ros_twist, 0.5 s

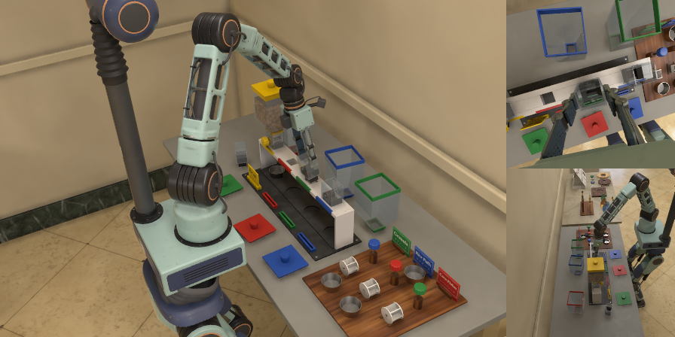R 457 195 975, 13 -13 -98, -2 -99 13, 55. Base. Camera -274 -1068 1945, 33 76 -57, 89 -44 -8

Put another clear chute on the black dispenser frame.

twist: {linear: {x: -0.007, y: 0.006, z: -0.007}, angular: {x: 0.00, y: 0.00, z: 0.00}}
gripper: {position: 0.049}
cmd_vel: {linear: {x: 0.000, y: 0.000}, angular: {z: 0.000}}
